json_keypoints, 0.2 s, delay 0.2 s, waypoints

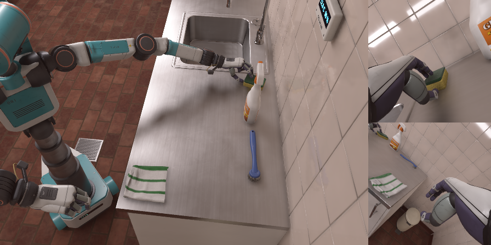R 594 -27 215, 15 22 -97, 56 79 26, 39, tips 15 21 122, 24 75 123, 7 75 123, -9 32 78, -19 32 70. L 392 910 30, 60 32 -73, -50 -56 -66, 40, tips 15 -21 121, 23 -75 123, 7 -76 122, -8 -31 77, -18 -32 68. Camera 1073 -14 1052, -49 39 -78, 62 78 0
{"right": {"points": [576.1, -53.3, 330.4, 577.1, -50.7, 206.9, 610.1, -4.2, 222.2], "thumb": [14.8, 20.8, 122.1], "index": [23.8, 75.0, 122.8], "middle": [6.5, 74.7, 122.9], "ring": [-8.9, 31.5, 78.0], "little": [-18.6, 31.8, 70.3]}, "left": {"points": [319.6, 870.9, 117.8, 376.8, 893.2, 10.5, 406.6, 926.5, 49.8], "thumb": [15.1, -21.0, 121.3], "index": [23.2, -74.7, 122.8], "middle": [6.5, -76.4, 122.2], "ring": [-8.5, -30.6, 76.6], "little": [-17.8, -31.6, 68.2]}}

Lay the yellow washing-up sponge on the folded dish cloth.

{"right": {"points": [576.1, -53.3, 330.3, 577.3, -50.5, 206.8, 609.6, -4.4, 222.0], "thumb": [15.0, 21.2, 122.2], "index": [23.8, 74.6, 122.8], "middle": [6.5, 74.7, 122.8], "ring": [-9.1, 31.0, 76.5], "little": [-17.8, 32.0, 69.8]}, "left": {"points": [319.5, 871.8, 115.8, 378.3, 894.9, 10.1, 405.9, 925.2, 46.2], "thumb": [15.2, -22.7, 121.6], "index": [24.0, -70.5, 122.8], "middle": [6.5, -72.7, 122.8], "ring": [-8.5, -31.1, 77.9], "little": [-17.9, -32.7, 70.7]}}
